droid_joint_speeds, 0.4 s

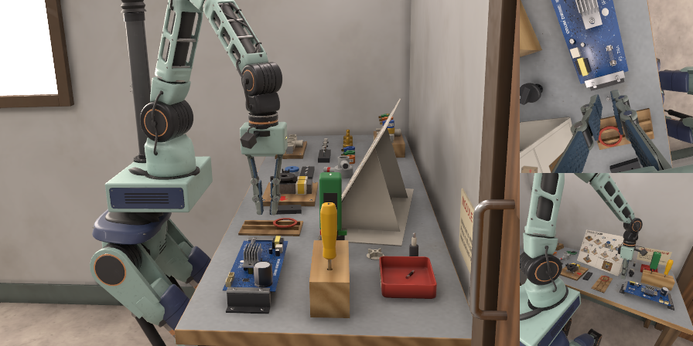R joints 16 14 -27 121 8 48 -138, 323 -253 110, -1 0 -100, -100 0 1, 19. Torso joints 284. Base. Camera 523 -1532 556, -16 95 -28, 99 15 -5

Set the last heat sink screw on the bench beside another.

[0.32, 0.30, -0.09, -0.40, 0.18, 0.15, -0.47, 0.87, -0.001, 0.000, 0.000, 0.000]
